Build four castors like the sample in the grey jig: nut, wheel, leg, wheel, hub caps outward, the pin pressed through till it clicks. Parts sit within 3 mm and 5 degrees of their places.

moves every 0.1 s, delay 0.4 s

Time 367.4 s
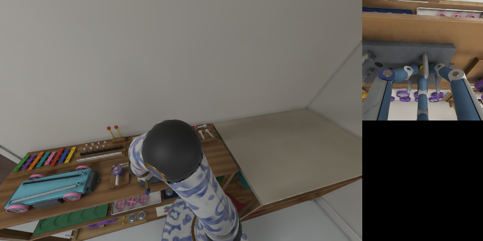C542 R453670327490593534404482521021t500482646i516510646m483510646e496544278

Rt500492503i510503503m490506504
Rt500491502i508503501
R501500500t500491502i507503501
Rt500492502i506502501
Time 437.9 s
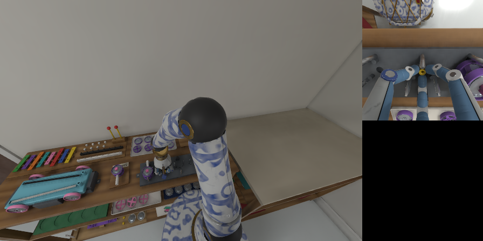C542 R476670332500600500405500530014t500484647i514507647m489506647e510544295

R493475510500497500500t500482500i516510500m484510500
R486478520500494500500t500486500i514508500m486508500
R479484529500492500500
R474490535500490500500
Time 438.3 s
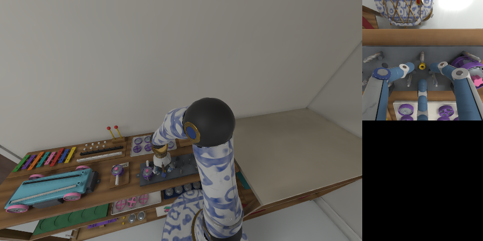C542 R476664331500600500405500530041t500470647i524514647m476514647e512542292

R472496537500489500500
R473499538500489501500
R473502538500490501500
R473505538501489501500
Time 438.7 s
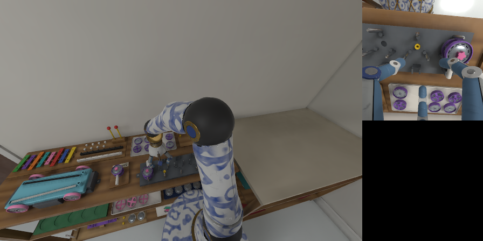C542 R468655342500600500402500520075t500454647i539522647m461523647e512542293

R472509538501489501500
R474512535501490501500
R479517530501492501500
R483519524501494501500
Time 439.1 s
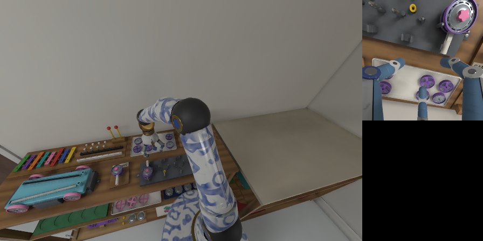C542 R456655359501600499400501504077t500453647i540523647m460523647e505550306

R490518514501496501500
R495515506
R498508502
hold
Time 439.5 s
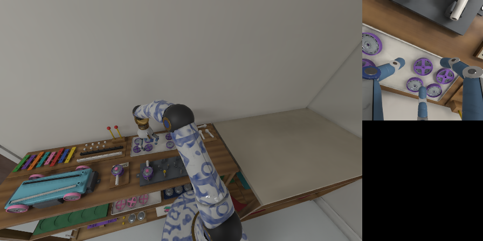C542 R446661373500600499401500489077t500453647i540523647m460523647e497563319

hold
hold
R501508499t500505500i495498500m504498500
R500515499
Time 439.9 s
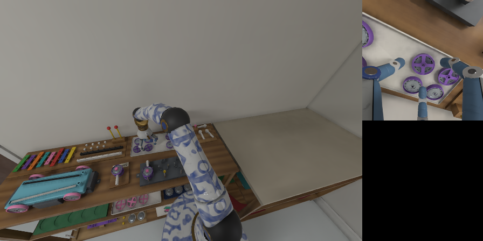C542 R444666376500600500401500487077t500453647i540523647m460523647e495569323

R500514500t500505500m504497500
R500511499t500505500i496497500m504497500
R500508499t500505500i496497500m505497500
R500505500t500506500i496497500m505498500
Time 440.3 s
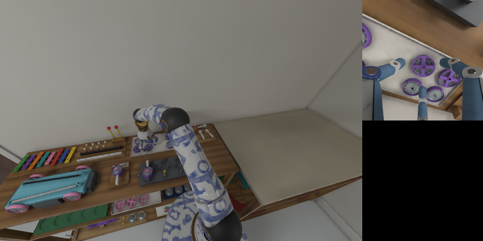C542 R444669376500600500401500487072t500456647i538522647m461522647e494569323

Rt500506500i495497500m505498500
R501501500t500506500i495498500m505497500
Rt500506500i495498500m505497500
R500500500t500501500i499499500m501499500
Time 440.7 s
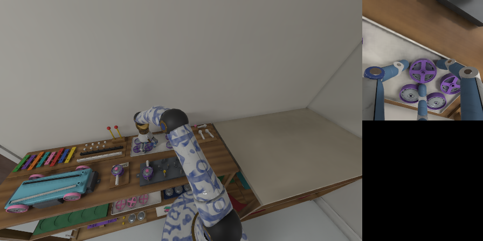C542 R444673375500600500401500487060t500462647i533519647m467519647e494572324

Rt500504498i495496498m505497498
Rt500508497i490493496m510494496
Rt500509497i489494496m511494496
hold
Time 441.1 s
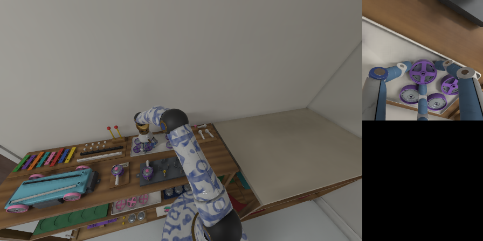C542 R444674376500600500401500487052t500467647i530518647m470517647e494572324

R500497500
R501493499
R502487498500499500500
R503482495
R508478489
R513474483
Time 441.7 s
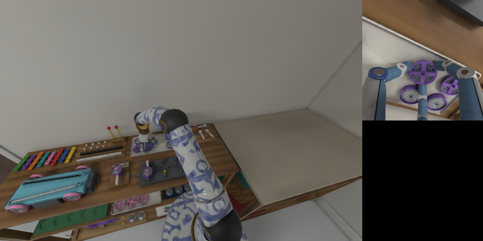C542 R444673376500600500401500487050t500468646i529517646m471517646e494572324

R519474474
R524477466
R528481461
R530486459
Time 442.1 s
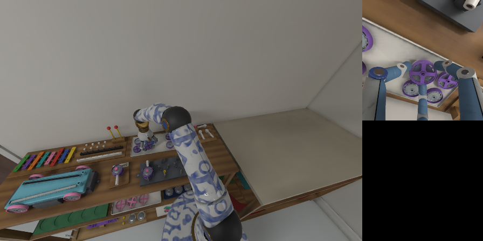C542 R446666373500600500401500486050t500468646i529517646m471517646e496566321

R531491459499500499500
R530494459
R527498463
R524501468499500499500
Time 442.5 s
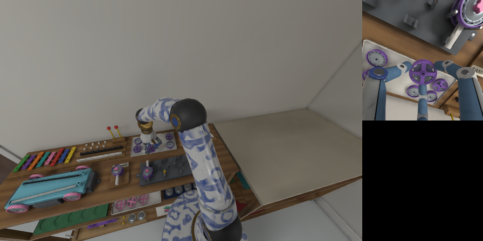C542 R456656359499600501401499486050t500468646i529517646m471517646e505552309

R517504477
R511505485
R506503493
Ri491494497m510495497
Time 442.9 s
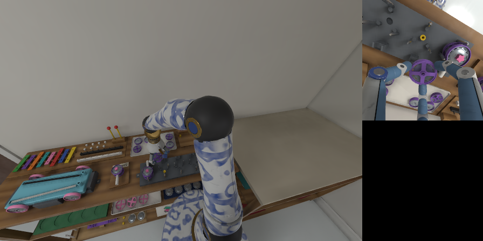C542 R468653342499600501401499486050t500468646i529517646m471517646e514542294

R500500500
hold
R500500499
R504503495
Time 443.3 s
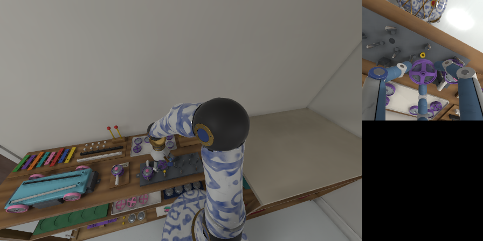C542 R474655334500600500401500486050t500468646i529517646m471517646e517540288

R508506491
R507508494
R502510498
R500514500
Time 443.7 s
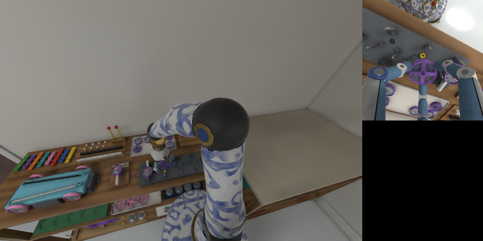C542 R474655334500600500401500486050t500468646i529517646m471517646e517540288

R500517500
R500517500
R500515500
R501510500
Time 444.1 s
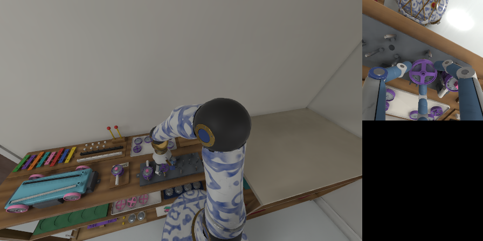C542 R476659331500600500401500486050t500468646i529517646m471517646e517540289

R501506500
hold
Ri489494497m509493497
hold
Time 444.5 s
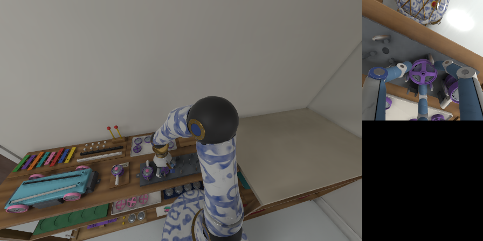C542 R476666331500600500401500486050t500468646i530517646m471517646e514542294

hold
R500501500t500504499i495497499m505497499
Rt500501500i500499500m501500500
Rt500499500i501500500m499501500
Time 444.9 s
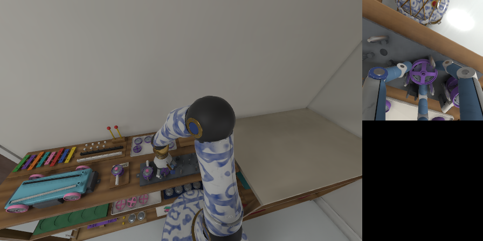C542 R476668331500600500401500486050t500468646i530517646m471517646e514543295

R500500500t500498500i501501500m499501500
Rt500498500i502501500m498501500
R500498500t500497500i502501500m498501500
R500493500t500496500i503501500m498501500
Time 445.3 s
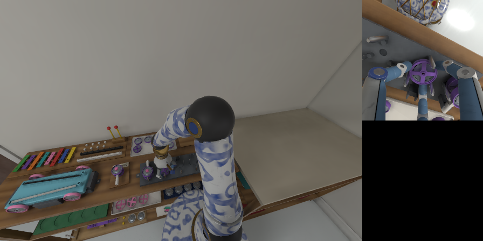C542 R476668331500600500401500486051t500468647i530517647m471518647e513543295

R500488500i501501500
R500482500t500498500m498500500
R502477502500502500500
R511478512500511500500
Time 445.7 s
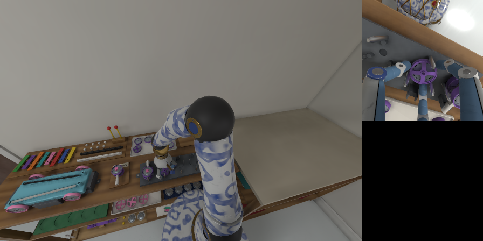C542 R476668331500600500401500486056t500465647i532518647m469519647e514543295

R521484524500521499500
R528490533500529499500
R532494537500533500500
R534496538500534500500
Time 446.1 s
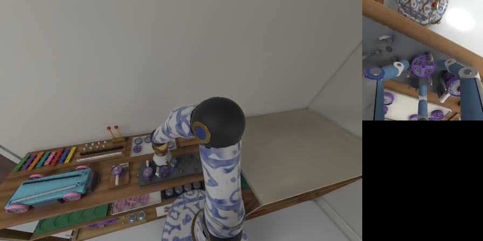C542 R477660332500600500401500487061t500462647i533519647m467519647e516540289

R535497538500534499500
R534498538500535499500
R534499538500535500500
R535499539501535500500
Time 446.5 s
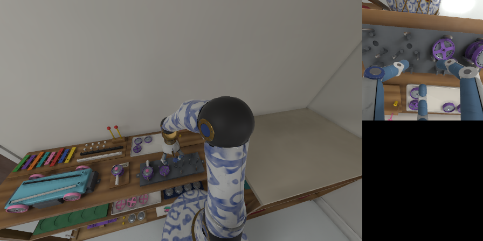C542 R486655343500600500402500522061t500462647i533519647m467519647e520540291

R534500539501534499500
R534501538500534499500
R534501538500534500500
R535501539501535500500
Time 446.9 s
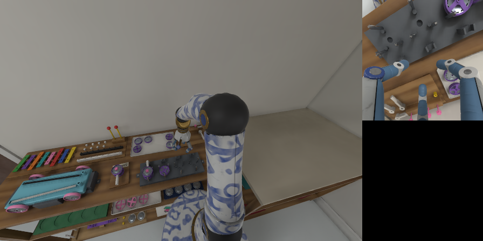C542 R502654360500600499428500569061t500462647i533519647m467519647e522543299

R534502539501535499500
R534504538500534499500
R534505538500534500500
R534506538501534500500
